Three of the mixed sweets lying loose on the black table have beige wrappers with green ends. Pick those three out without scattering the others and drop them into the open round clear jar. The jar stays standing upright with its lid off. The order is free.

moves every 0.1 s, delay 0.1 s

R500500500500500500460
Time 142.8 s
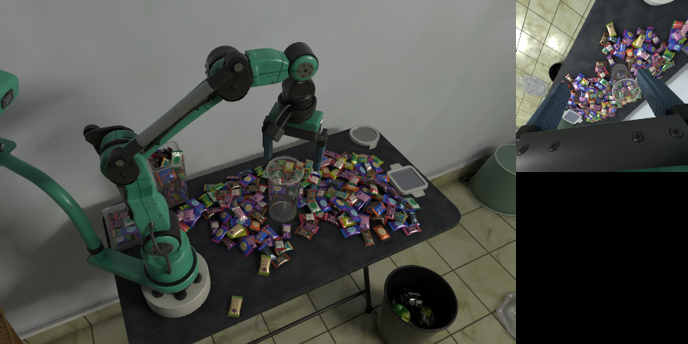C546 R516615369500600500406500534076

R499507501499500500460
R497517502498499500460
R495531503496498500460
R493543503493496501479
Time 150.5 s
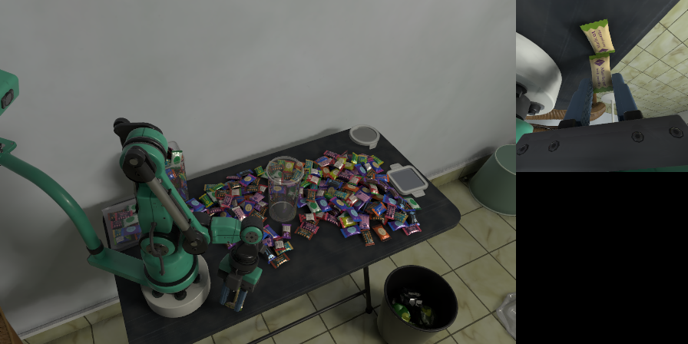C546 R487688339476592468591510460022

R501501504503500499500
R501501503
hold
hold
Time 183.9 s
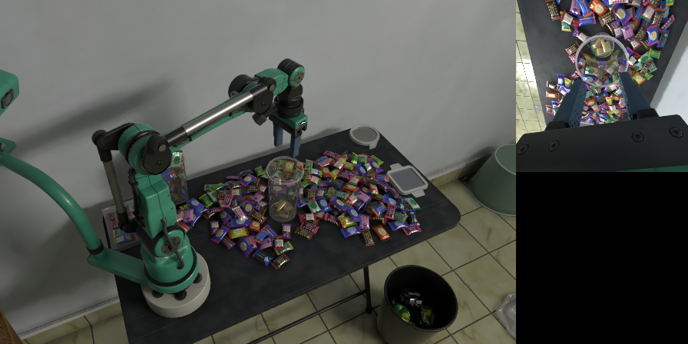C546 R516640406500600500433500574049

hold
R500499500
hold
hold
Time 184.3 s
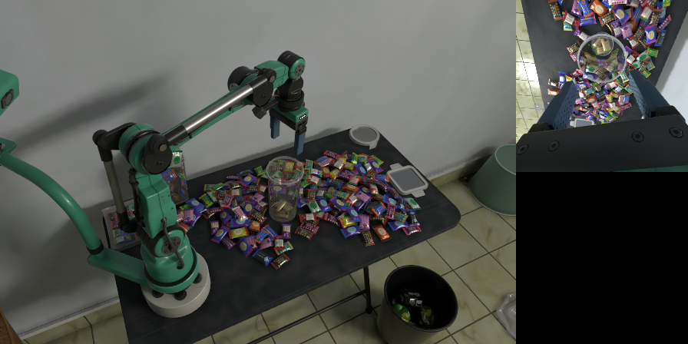C546 R516638406500600500433500574059

hold
hold
hold
hold
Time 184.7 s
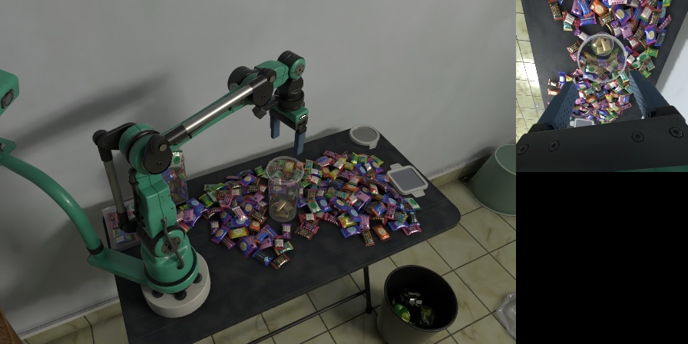C546 R516638406500600500433500574059

hold
hold
hold
hold
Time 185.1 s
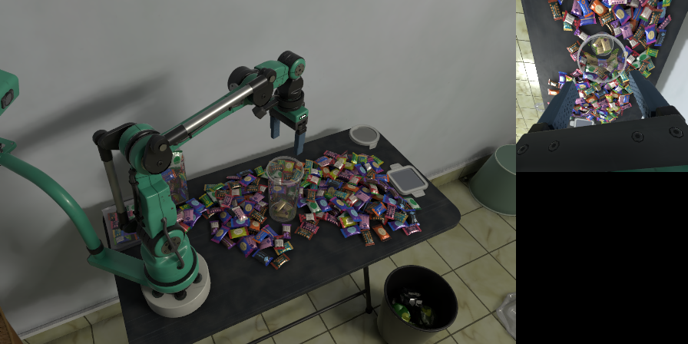C546 R516638406500600500433500574059

done
